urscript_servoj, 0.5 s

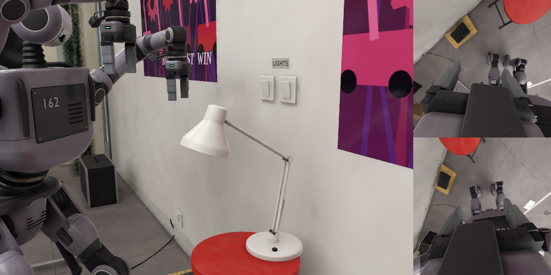R joints 143 2 -102 75 -36 97 -110, 341 18 1135, 0 0 -100, 0 -100 0, 94. L joints -18 122 38 109 -56 95 -144, 360 345 1034, 0 0 -100, 0 -100 0, 94. Torso joints 274. Camera 935 -904 1151, -35 92 -19, 94 35 -2
servoj([2.5038, 0.0431, -1.7818, 1.3011, -0.6366, 1.6954, -1.9267]) # right
rq_move(0) # right
servoj([-0.3217, 2.1234, 0.6691, 1.8943, -0.9837, 1.6524, -2.5202]) # left
rq_move(0) # left
set_torso([0.274])

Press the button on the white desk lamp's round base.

servoj([2.5094, 0.0395, -1.7824, 1.2874, -0.6312, 1.7053, -1.9324]) # right
servoj([-0.3167, 2.1284, 0.6717, 1.8861, -0.9765, 1.6599, -2.5232]) # left
set_torso([0.223])
